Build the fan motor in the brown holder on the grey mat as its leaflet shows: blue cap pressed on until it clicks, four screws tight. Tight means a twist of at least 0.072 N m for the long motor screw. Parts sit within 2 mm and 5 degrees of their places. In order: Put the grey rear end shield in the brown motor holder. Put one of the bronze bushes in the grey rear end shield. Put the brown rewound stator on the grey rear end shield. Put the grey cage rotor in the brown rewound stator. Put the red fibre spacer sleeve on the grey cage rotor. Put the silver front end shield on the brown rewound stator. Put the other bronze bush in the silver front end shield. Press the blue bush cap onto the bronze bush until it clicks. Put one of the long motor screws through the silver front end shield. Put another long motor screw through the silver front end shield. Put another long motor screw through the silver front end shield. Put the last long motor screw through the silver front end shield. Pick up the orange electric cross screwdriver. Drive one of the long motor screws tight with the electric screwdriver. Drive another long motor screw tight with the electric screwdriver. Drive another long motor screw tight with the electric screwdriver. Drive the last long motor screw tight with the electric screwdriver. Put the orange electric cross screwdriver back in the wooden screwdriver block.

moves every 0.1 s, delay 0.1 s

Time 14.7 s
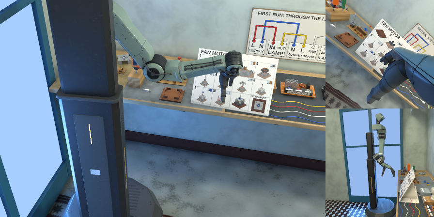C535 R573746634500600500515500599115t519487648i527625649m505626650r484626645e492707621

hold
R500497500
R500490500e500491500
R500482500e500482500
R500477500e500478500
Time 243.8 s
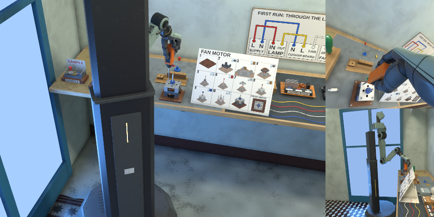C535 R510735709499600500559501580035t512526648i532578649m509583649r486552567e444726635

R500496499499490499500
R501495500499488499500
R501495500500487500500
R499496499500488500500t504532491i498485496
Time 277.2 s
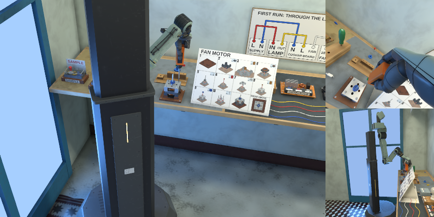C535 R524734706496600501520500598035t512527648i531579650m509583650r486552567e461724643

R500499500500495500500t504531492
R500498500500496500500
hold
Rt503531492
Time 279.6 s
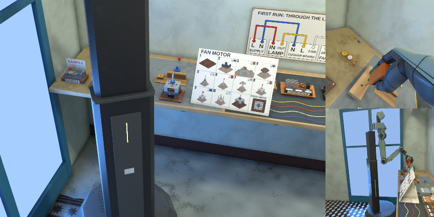C535 R464735735497600500511500599035t508527648i531577649m509583650r486552567e444726637

hold
hold
hold
hold
R500499499
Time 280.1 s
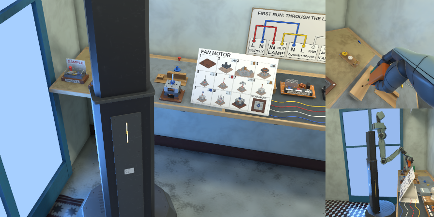C535 R464735735497600500511500599035t508527648i531577649m509583650r486552567e444726636

R499500499501500501500
R498500498501500502500
R498500498500500503500
R499501499
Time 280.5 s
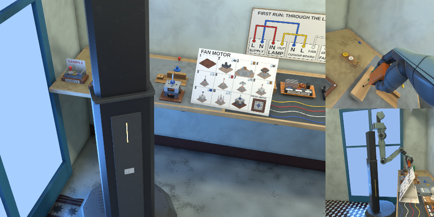C535 R463736735495600501511499599035t508527648i531577649m509583650r486552567e444726635

R500502500
R500504500
R500507499
R500510499
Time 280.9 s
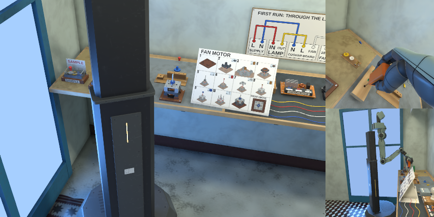C535 R463738735493600501511500599035t508527648i531577649m509583650r486552567e444726635

R500513500
R501517500
R501518500
R500517500t503530492i498488496
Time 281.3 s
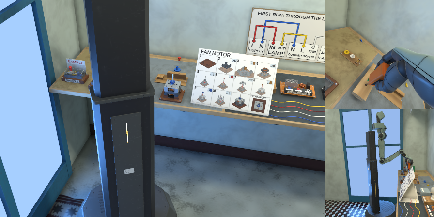C535 R463744734493600501511500599035t508527648i531577649m509583650r486552567e442726631

R500516500
R500513500
R500509500
R500505500
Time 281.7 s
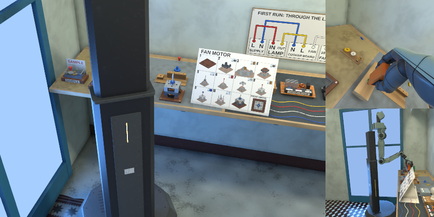C535 R463751734493600501511500599035t508526648i531577649m509583650r486552567e441725628

R501502500
R501500500
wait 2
R500500500t501516497i499494498m500492498
Rt500499500i500499500m500499500
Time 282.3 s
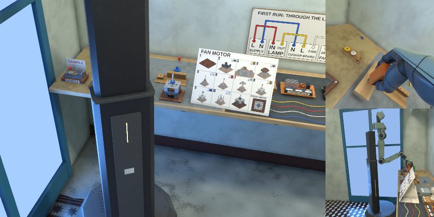C535 R463753734493600501511500599035t508527648i531577649m509583650r486552567e441725628

Ri500501500m500501500
hold
Rt500501500i500501500m500501500
Rt500500499i500501500m500501500
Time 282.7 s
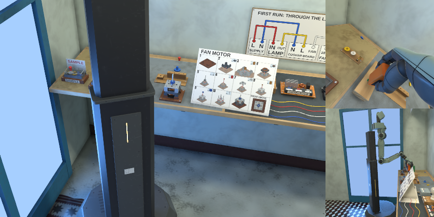C535 R463753735493600501511500599039t508524648i531579650m509585650r486552567e441725627

Rt501496500i500505500m500505500
Rt506494500i500511500m499508500r500498505
Rt509493501i500513500m499510500r500497508
Rt508496501i500510500m499506500r500497508
Rt505499500m500502499r500499506
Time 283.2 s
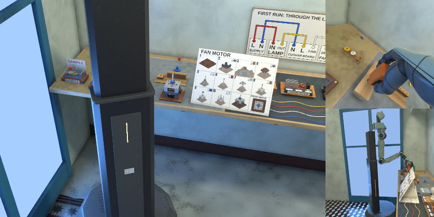C535 R463753734493600501511500599054t514518648i531590650m509593650r487550572e441725627

Rm500499500r500500504
Rt502501500r500500503
hold
R500499499
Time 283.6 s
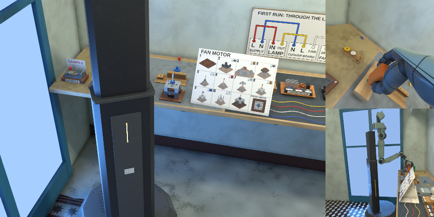C535 R463753734493600501511500599058t519517648i531594650m509595650r487549579e441725627

R500496498
R499491498
R499488499
R500483499
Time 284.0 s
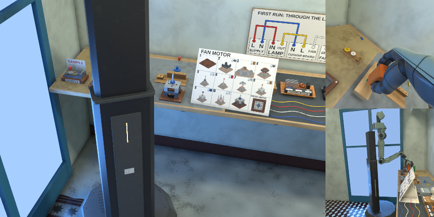C535 R463750734493600501511499599058t519518649i531594650m509594650r487548579e441725627

R500475500
R500470499
R499466496
R497471489
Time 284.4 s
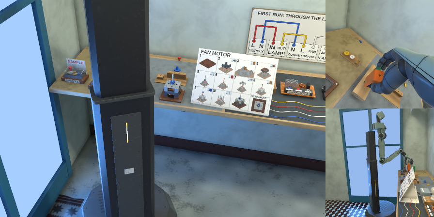C535 R463738733494600502511499599058t519518649i531594650m509594650r487548579e442726631

R495483480
R494493478
R495497482
R497499489
